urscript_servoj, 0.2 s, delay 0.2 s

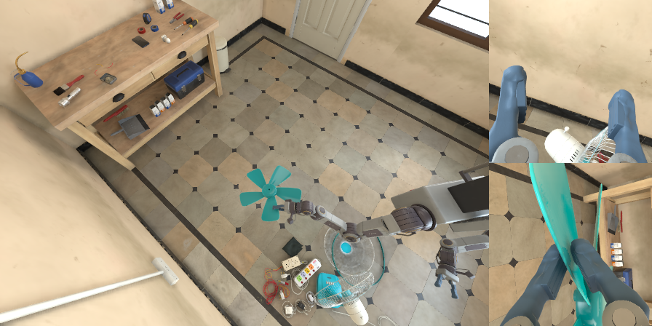R joints 7 26 -53 90 11 50 -101, -147 -727 776, -22 -86 -46, -26 -40 88, 2. L joints 49 33 62 98 -64 3 54, 388 20 764, 71 -69 15, -70 -71 9, 72. Torso joints 353. Base. Camera 34 -938 1884, -41 7 -91, 17 99 0
servoj([0.1270, 0.4618, -0.9308, 1.5698, 0.1971, 0.8695, -1.7658]) # right
rq_move(247) # right
servoj([0.8470, 0.5758, 1.0795, 1.7095, -1.1176, 0.0473, 0.9394]) # left
rq_move(1) # left
set_torso([0.353])
set_base([0.000, 0.000, 0.0000])

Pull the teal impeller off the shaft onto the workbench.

servoj([-0.0444, 0.5856, -0.8842, 1.3790, 0.1822, 0.7428, -1.8624]) # right
rq_move(255) # right
servoj([0.8455, 0.5751, 1.0801, 1.7064, -1.1187, 0.0463, 0.9404]) # left
